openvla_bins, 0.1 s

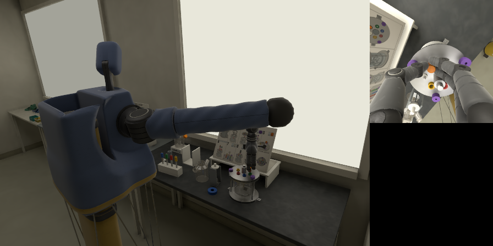R 410 271 1475, 7 94 32, -25 33 -91, 6, tips 0 -18 176, 15 3 175, -15 18 178. Base. Camera 954, -6 -94 -33

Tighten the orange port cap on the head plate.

128 128 128 128 128 128 0 128 125 129 128 128 128 128 131 129 128 128 128
